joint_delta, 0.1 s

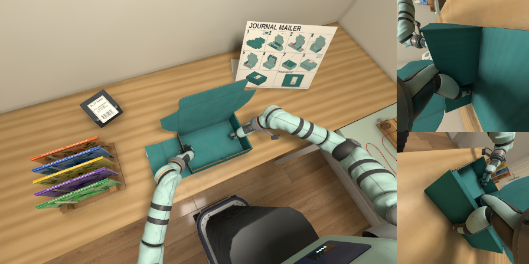R joints 45 40 -41 92 92 -74 -29, 507 -118 20, 20 -6 -98, 5 100 -5, 20, tips 12 22 105, 18 56 105, 4 55 105. L joints 28 37 -28 98 72 -52 -65, 543 141 22, 71 -3 -71, 5 100 1, 0, tips 12 -32 104, 18 -41 105, 3 -42 105. Torso joints 246. Base. Camera 345 229 774, 30 -22 -93, -41 -91 9

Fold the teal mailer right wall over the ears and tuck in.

R503498498496499498501498t500502500i500499500m500499500 L496496500491498515478500t506471485i497519490m500507496 B500500500
